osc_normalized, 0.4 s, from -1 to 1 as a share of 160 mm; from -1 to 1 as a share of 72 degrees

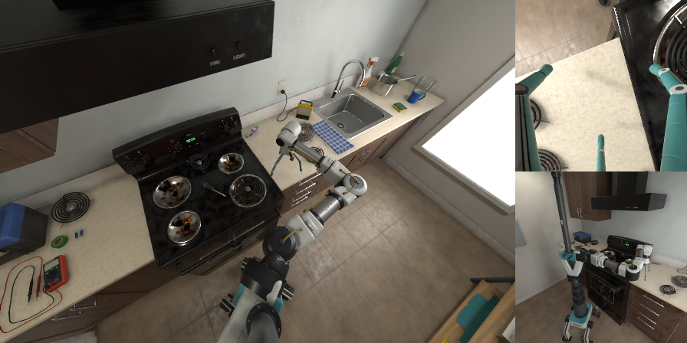R 203 -704 76, -1 2 -100, 98 17 -1, 175, tips 0 -107 193, 93 54 194, -92 53 193. Base. Head -60 56. Camera 33 -81 960, 28 -48 -83, -87 -50 -1

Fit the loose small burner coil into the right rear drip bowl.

[-0.002, 0.001, 0.001, 0.000, 0.000, 0.000, -1.00, 0.000, 0.000, 0.000, 0.000, 0.000, 0.000, 0.000, 0.000, 0.000, -0.131, -0.224, 0.000, 0.000, 0.000]
